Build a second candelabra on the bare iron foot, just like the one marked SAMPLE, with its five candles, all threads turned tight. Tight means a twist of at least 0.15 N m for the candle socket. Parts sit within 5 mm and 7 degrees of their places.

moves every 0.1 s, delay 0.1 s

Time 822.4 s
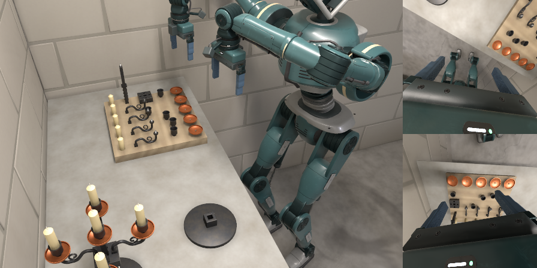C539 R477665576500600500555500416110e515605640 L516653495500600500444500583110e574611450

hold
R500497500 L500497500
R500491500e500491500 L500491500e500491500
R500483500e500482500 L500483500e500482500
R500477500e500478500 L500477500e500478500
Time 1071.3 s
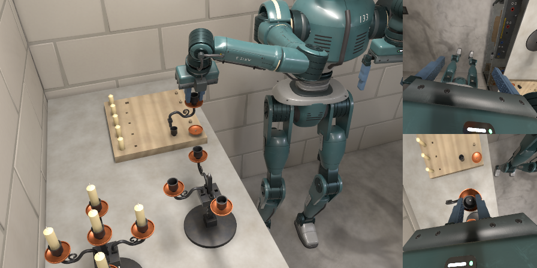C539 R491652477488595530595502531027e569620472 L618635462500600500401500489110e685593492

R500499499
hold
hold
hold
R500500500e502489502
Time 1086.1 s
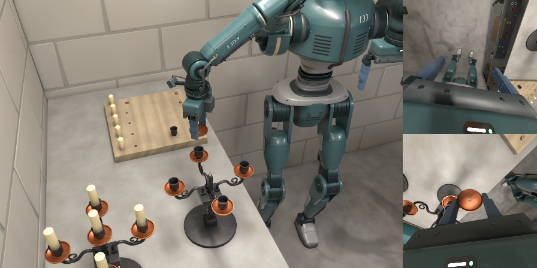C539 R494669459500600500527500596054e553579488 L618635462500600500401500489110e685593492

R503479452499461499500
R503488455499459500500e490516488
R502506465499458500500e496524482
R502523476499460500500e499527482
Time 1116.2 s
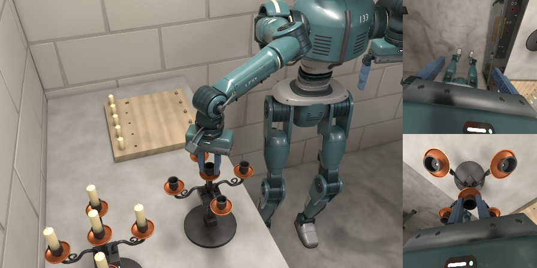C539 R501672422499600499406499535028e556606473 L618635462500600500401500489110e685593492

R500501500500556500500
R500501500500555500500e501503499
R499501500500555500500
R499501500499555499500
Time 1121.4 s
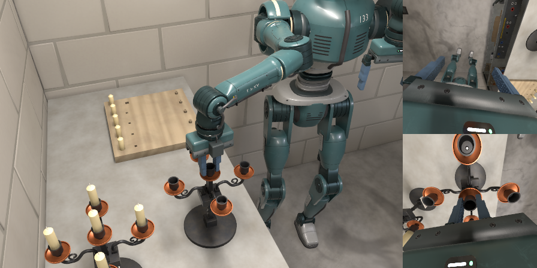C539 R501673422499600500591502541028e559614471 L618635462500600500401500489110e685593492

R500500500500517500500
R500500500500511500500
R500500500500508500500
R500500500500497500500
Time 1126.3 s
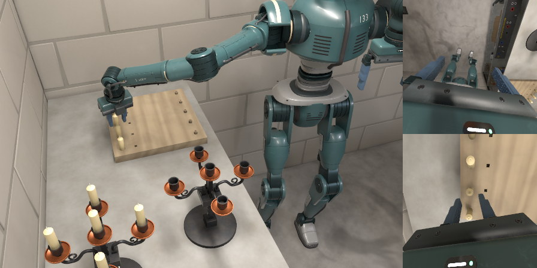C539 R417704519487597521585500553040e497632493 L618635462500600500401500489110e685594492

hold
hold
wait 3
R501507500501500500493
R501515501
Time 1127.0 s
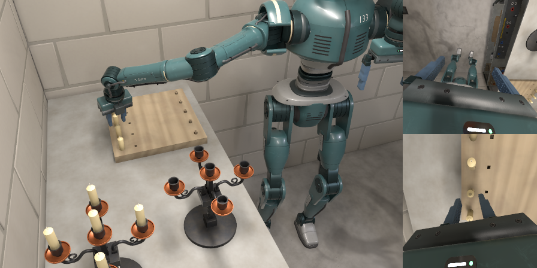C539 R417704519486597521584500554040e496632494 L618635462500600500401500489110e685594492

R500518502501500500500
R498517504
R498517504
R498518504
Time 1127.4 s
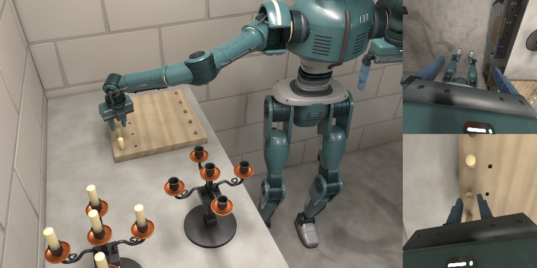C539 R417711519486596523584500554033e496637495 L618635462500600500401500489110e685594492

R497516504
R498513503
R499507502
hold
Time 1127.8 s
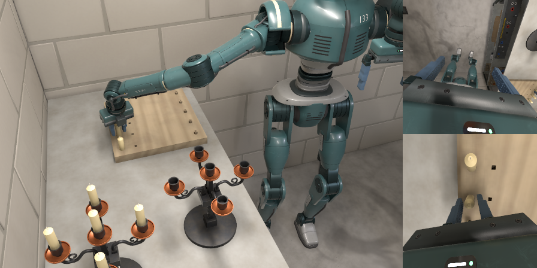C539 R416718521486596523584499554033e494641498 L618635462500600500401500489110e685594492

hold
hold
R500500500500500500467
hold
hold
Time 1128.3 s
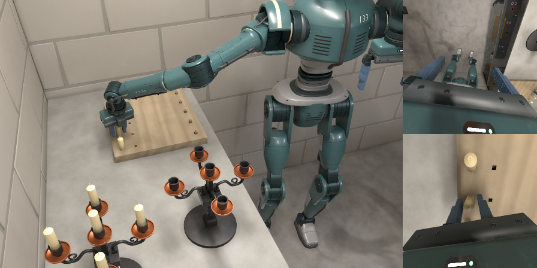C539 R416719521486596523584500554031e494641498 L618635462500600500401500489110e685594492

hold
hold
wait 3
R500497500
R500492500
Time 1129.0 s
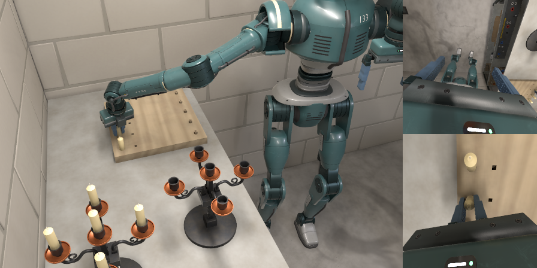C539 R416719521486596523584500554019e494641498 L618635462500600500401500489110e685594492

R500485500
R500479499
R502473498500498500500
R505466495500495500500
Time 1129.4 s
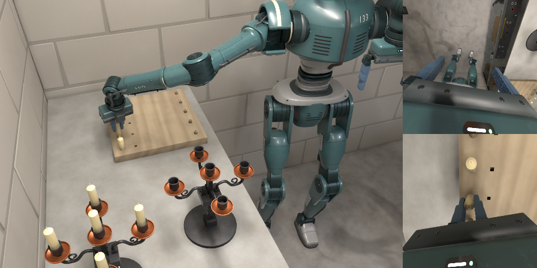C539 R416712521486596523584500554019e494637497 L618635462500600500401500489110e685594492

R512464484500490499500
R522468470501484499500
R530472461501480500500
R534476457500480500500e540473473
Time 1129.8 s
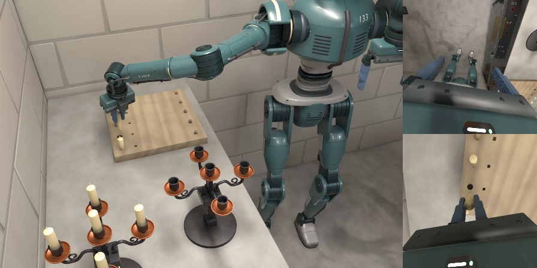C539 R422697514483596520575499566019e503627488 L618635462500600500401500489110e685594492

R535478456500480499500e540475478
R534479456501480499500
R535479455500480499500
R535479456500480499500
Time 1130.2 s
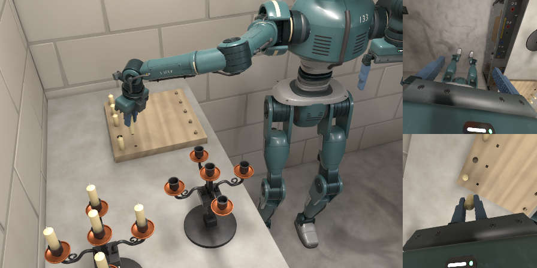C539 R437687494477596514551499586019e522617477 L618635462500600500401500489110e685594492

R535478455500479499500
R535478455500480499500
R536478455500480499500
R535479455500479499500
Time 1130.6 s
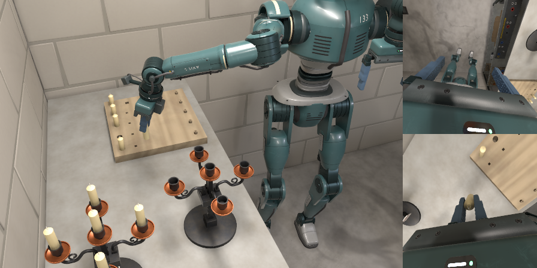C539 R453677475475597507522499598019e540609473 L618635462500600500401500489110e685594492

R534479456501480500500
R536478454500480500500
R536478455500480499500
R535479456500480499500
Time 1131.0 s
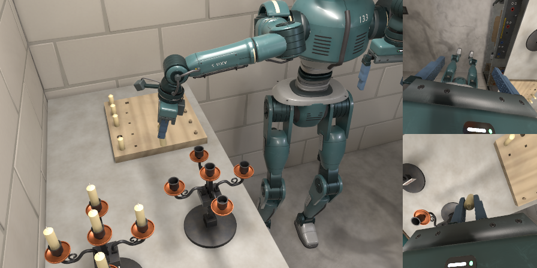C539 R468667454474597499490498599019e554605474 L618635462500600500401500489110e685594492

R535479455500479499500
R536479455500479499500
R536478455500480500500
R536478456500480500500e506492504
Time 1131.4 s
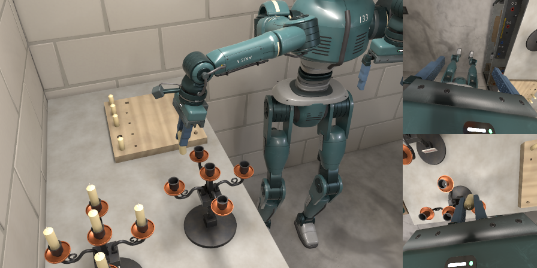C539 R484658435477597492459498591019e562601475 L618635462500600500401500489110e685594492

R536479455500479499500
R536481455500478499500
R533496459500476500500
R528517466500474500500
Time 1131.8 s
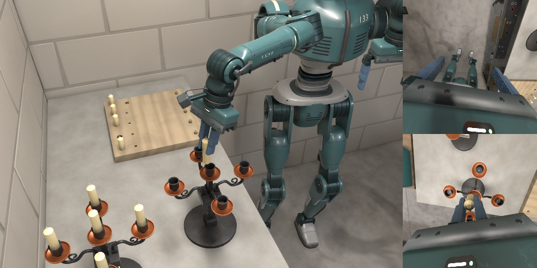C539 R501648415481597486432497573019e563599476 L618635462500600500401500489110e685594492

R519529477499477499500
R508529489499484499500
R502519497499491500500
R500508500
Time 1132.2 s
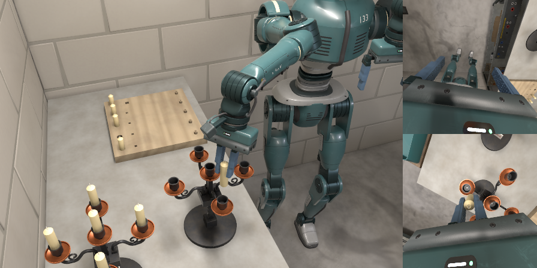C539 R509658404487597480412497547019e562604474 L618635462500600500401500489110e685594492

hold
R500500500
hold
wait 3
R499502494
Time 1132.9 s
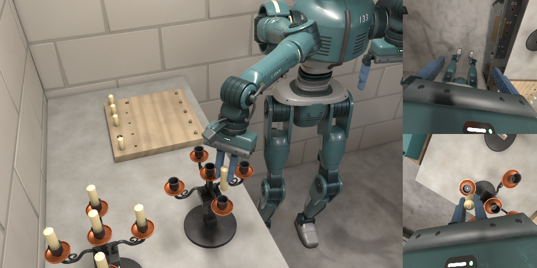C539 R509660404487597480411497545019e563605474 L618635462500600500401500489110e685594492

R497503487
R496504485
R497504488
R498502493500500500500
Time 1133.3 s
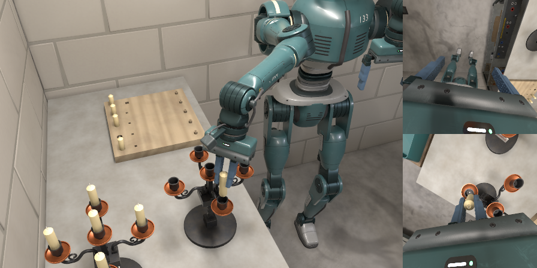C539 R509661400487597480411497545019e558608473 L618635462500600500401500489110e685594492

hold
hold
hold
hold
R501500500
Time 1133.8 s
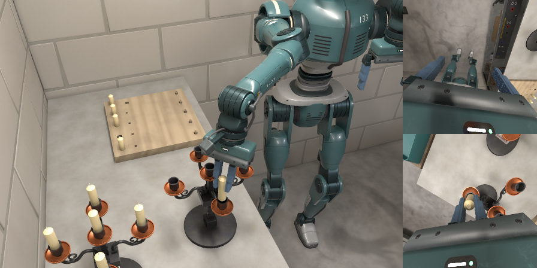C539 R508662398487597480411497545019e555609472 L618635462500600500401500489110e685594492

R501502500
R500504500
R500505500
R500504500
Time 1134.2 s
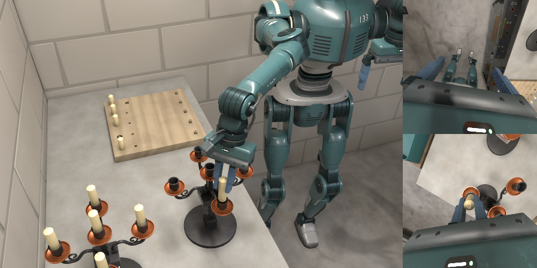C539 R508663398487597480411497545019e555610472 L618635462500600500401500489110e685594492

R500504500
R500505500
R500505501
R500505501
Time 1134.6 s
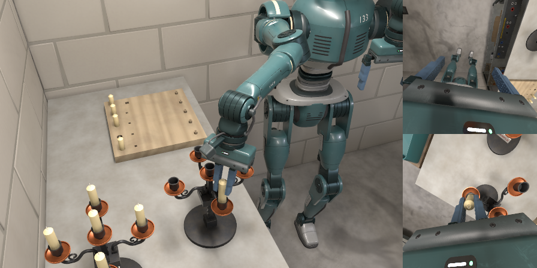C539 R508665398487597480411497545019e556610472 L618635462500600500401500489110e685594492

R500505501
R500505501
R499505501
R499505500
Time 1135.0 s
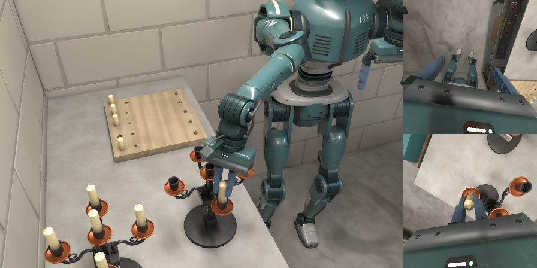C539 R508667398487597480411497545019e556611472 L618635462500600500401500489110e685594492

R500504500
hold
R500501501
R499500500
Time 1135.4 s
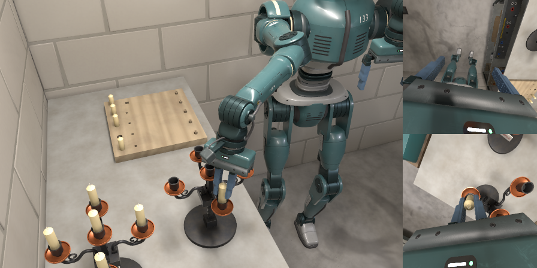C539 R508668398487597480411497545019e557612472 L618635462500600500401500489110e685594492

hold
hold
hold
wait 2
R500500501500500500514
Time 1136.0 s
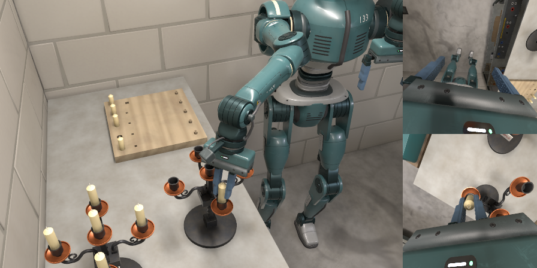C539 R508668398487597480411497545019e556612472 L618635462500600500401500489110e685594492

hold
hold
hold
R501496501
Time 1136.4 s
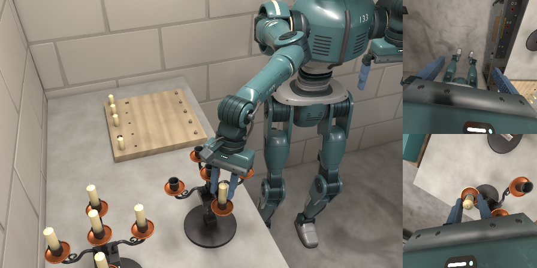C539 R508668398487597480411497545033e556612472 L618635462500600500401500489110e685594492

R502488502
R503478504
R504470506
R501466509500502500500
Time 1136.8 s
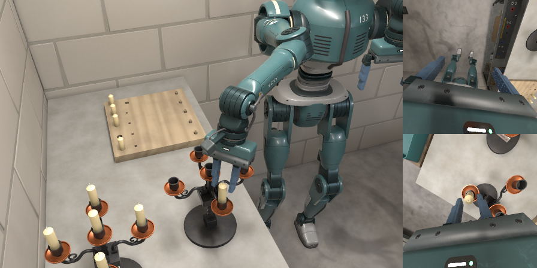C539 R509661400487597480411497545033e558609473 L618635462500600500401500489110e685594492

R494466512500506500500
R483480520500510500500
R472503533500514500500
R465518541500516500500
